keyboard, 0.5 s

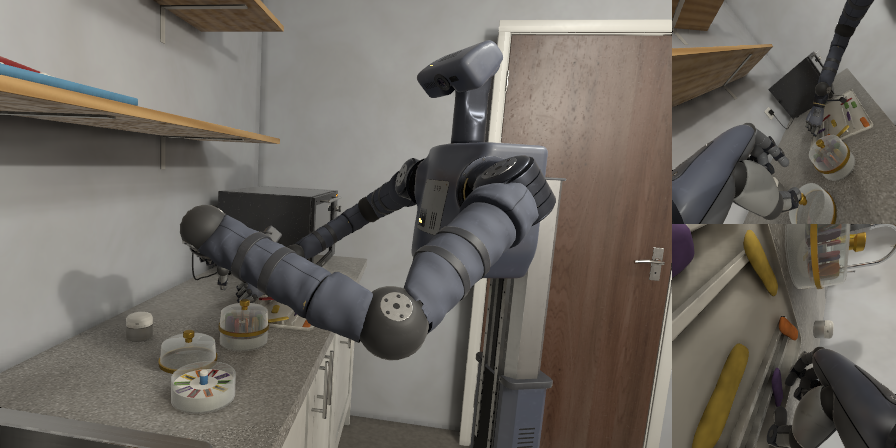R -265 450 1314, -60 74 29, -40 4 -92, 16, tips 17 25 107, 17 69 107, 6 44 74, -10 40 66, -22 39 60. L -209 226 840, -8 87 48, 15 48 -86, 17, tips 15 -23 125, 16 -67 126, 6 -43 75, -10 -40 67, -21 -39 59. Base. Camera 463, 1 13 99, 100 -5 0

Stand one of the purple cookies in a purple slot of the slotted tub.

R> f3 x9 thumb -1 5 0 index 1 -10 1 L> x13 thumb 0 -7 -1 index 0 9 -1 middle 0 0 -3 ring 0 0 -2 little 0 -1 -1
